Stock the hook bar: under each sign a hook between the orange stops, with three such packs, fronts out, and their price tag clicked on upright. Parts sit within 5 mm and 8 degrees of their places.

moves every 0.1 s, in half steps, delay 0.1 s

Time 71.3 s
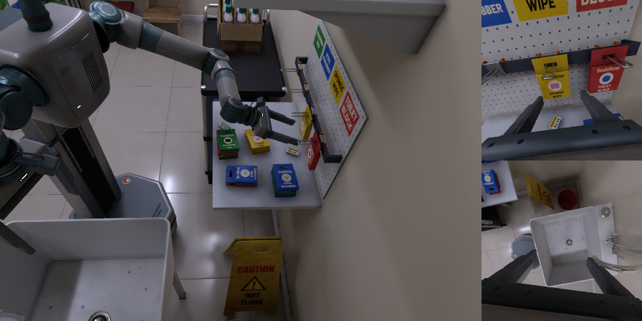C552 R411643321500600500472500404128e329590302 L562700444589545505506499400094e482680524

L438572355493498596500e510464322
L439558361493498593500e502450319
L440544379492498588503
L446528410493498573500
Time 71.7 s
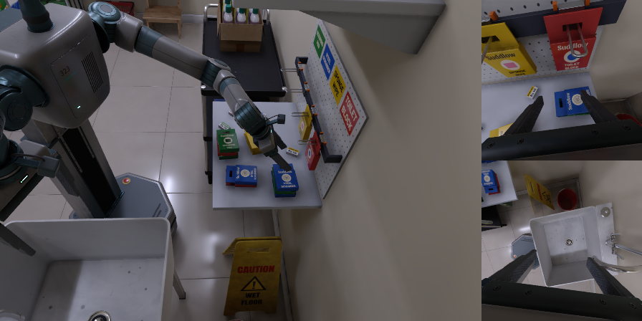C552 R411643320500600500472500404128e329590302 L553712419550586504509500400097e484672492

L457518438494500556500
L472514468496500535500
L486508486
hold
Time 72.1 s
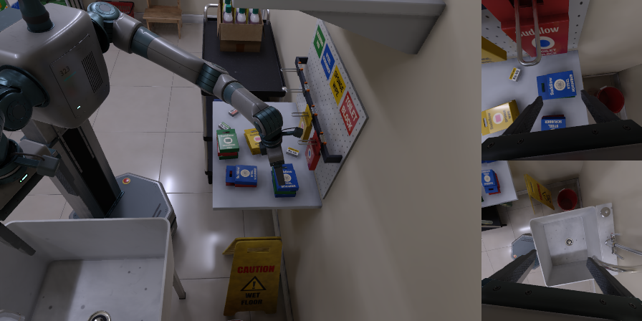C552 R411643321500600500472500404128e329590302 L547715411527596502509500400097e482666479

hold
L500498503500500500500
hold
hold
hold
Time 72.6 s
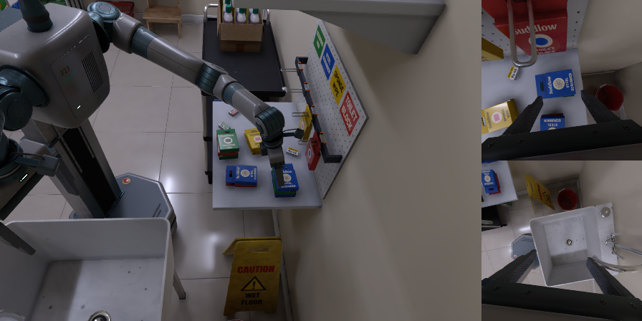C552 R411643321500600500472500404128e329590302 L547716410526597502509500400097e482666478

L502510504
L505522507
L509540507
L513550505
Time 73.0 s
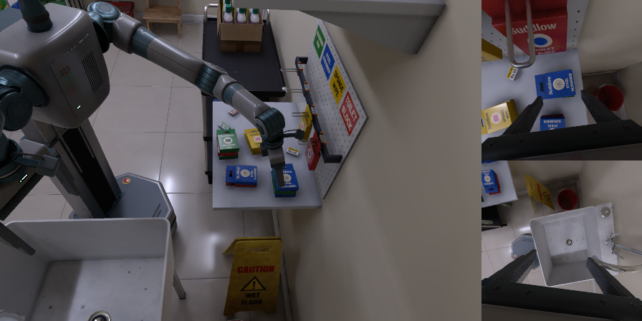C552 R411643321500600500472500404128e329590302 L548717411526597502509500400097e482666478

L512550504
L509542505
L505524504
hold
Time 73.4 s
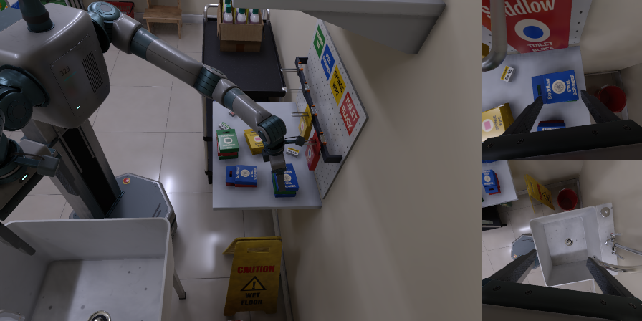C552 R411643321500600500472500404128e329590302 L550726411526597502509500400097e480669477

hold
L499498502500500500484
hold
hold
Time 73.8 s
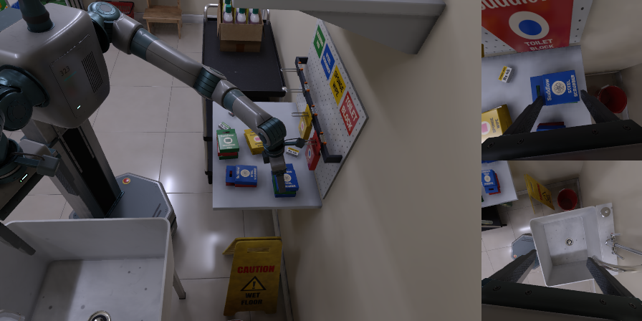C552 R411643321500600500472500404128e329590302 L550727411526597503509500400084e480669476

hold
L498498503500500500497
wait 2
L496492505
L495486509500504497500
L491476528501516488500
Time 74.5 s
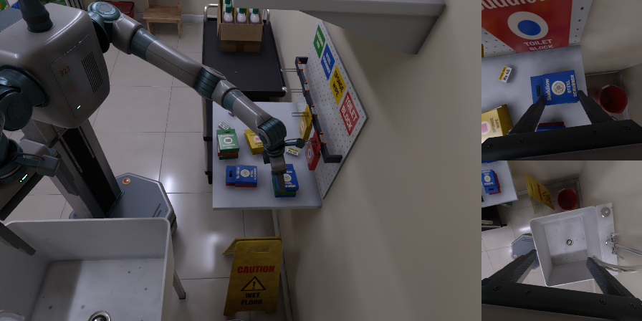C552 R411643321500600500472500404128e329590302 L550726411526597503509500400083e480669477

L485470552503528480500
L478470580508542471500e517546638
L473474596513550464500e513542658
L468478609518558458500e507534673
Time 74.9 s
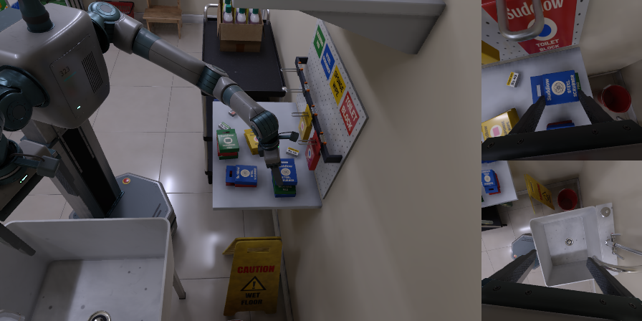C552 R411643321500600500472500404128e329590302 L548722419538593500493503400083e483676496

L462478620524564450500e495526687
L461476627530568445500e486512693
L467474629539568441500e480498688
L479472624544564438500e474486673
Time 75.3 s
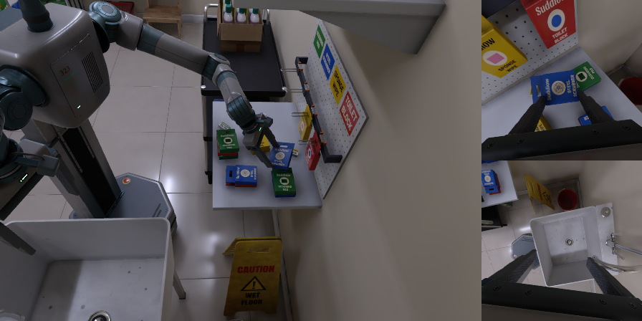C552 R411643321500600500472500404128e329590302 L543718438561579494463522410083e481679527

L495468613548560436500
L508460606552554434500
L514452605556550435500
L513442610560544433500
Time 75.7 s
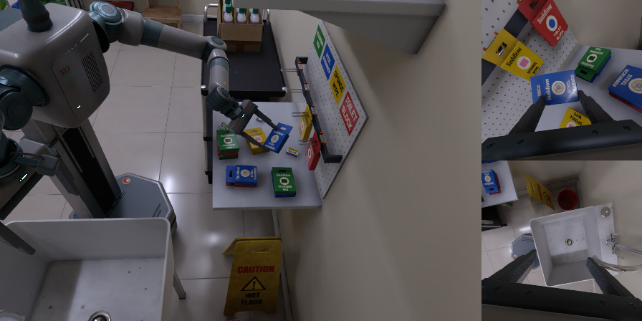C552 R411643321500600500472500404128e329590302 L542714454581558489451555432083e478676546

L509432614562538431500e453456621
L505428616563530430500
L505426616562524431500
L508434606557518438500
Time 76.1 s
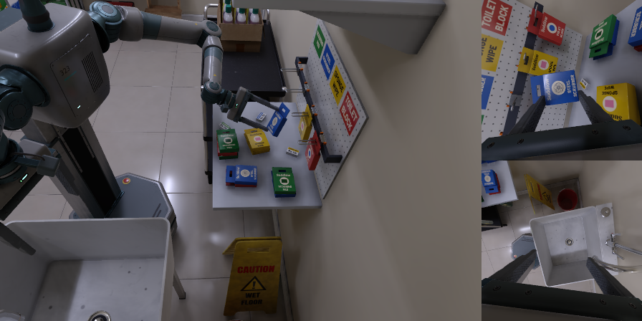C552 R411643321500600500472500404128e329590302 L544704472594528484468589467083e470670566

L513446587548510449500
L517460562534506463500
L516476535
L512488517509502489500
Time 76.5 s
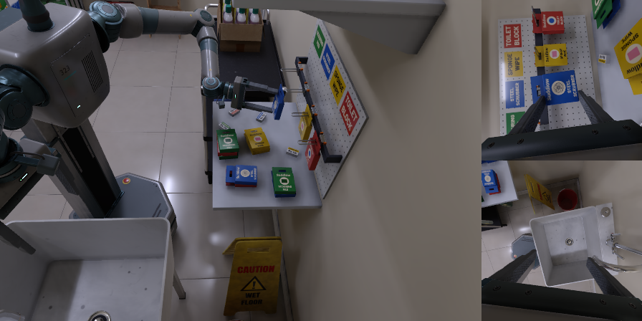C552 R411643321500600500472500404128e329590302 L547694488598503480497600498083e462665580

hold
hold
hold
hold
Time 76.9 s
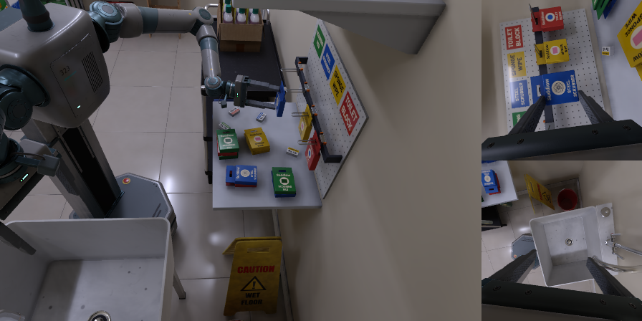C552 R411643321500600500472500404128e329590302 L548693489598500480500600500083e461665580

hold
hold
L498498499
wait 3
L513496503
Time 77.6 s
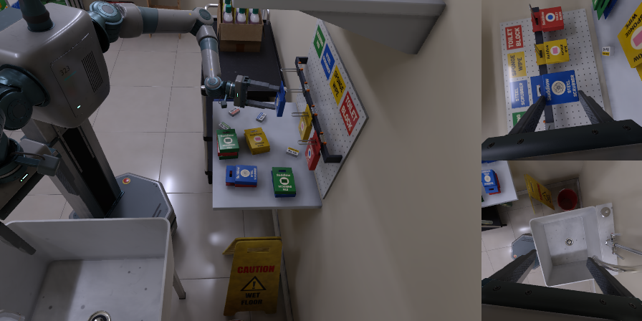C552 R411643321500600500472500404128e329590302 L548693489598500480500600500083e461665580

L530496503e511492489
L549496505e515488487
L562498505
L569498506
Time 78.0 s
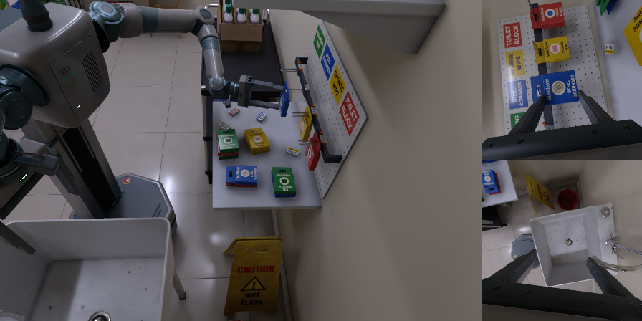C552 R411643321500600500472500404128e329590302 L553693489598500480500600500083e463664579

L569496506
L561498507
L549500505
L529500505
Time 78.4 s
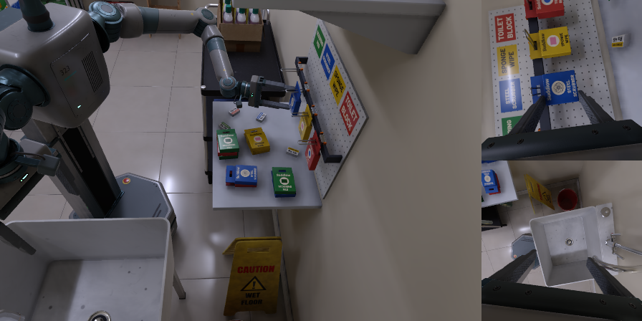C552 R411643321500600500472500404128e329590302 L565693490598500480500600500083e465664576

hold
hold
hold
L500498500499498502514
hold
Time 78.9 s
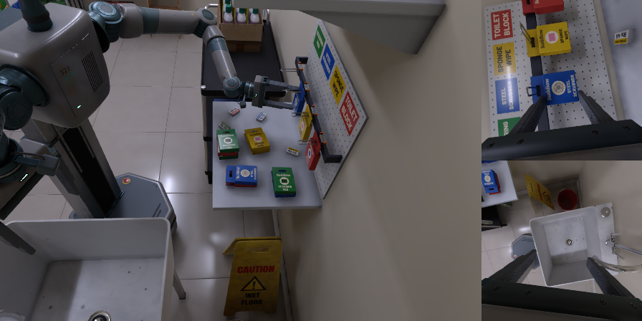C552 R411643321500600500472500404128e329590302 L567693490598500480500600500083e466664575

hold
L499498502500500500500
L496498502
L492498504
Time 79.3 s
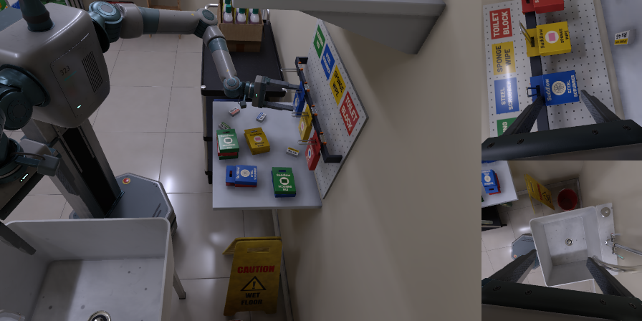C552 R411643321500600500472500404128e329590302 L568693490598501480499600500097e466664575

L483500502500500503500
L463508499499500514500
L439516493498500529500e495474516
L416528480498498552500e503456512
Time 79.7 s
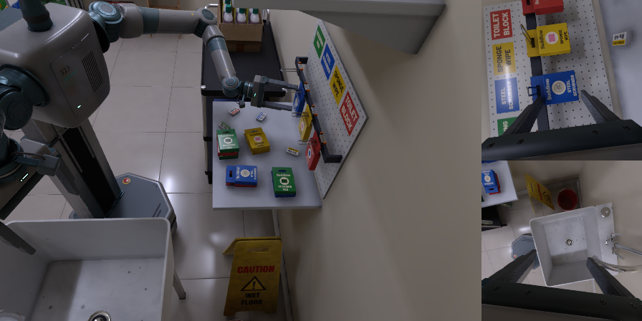C552 R411643321500600500472500404128e329590302 L565694490598503480497600500097e466664576

L400538465498496570500e516446500
L388546445499494583500e534440476
L381550432499494588500
L374550421501490592500
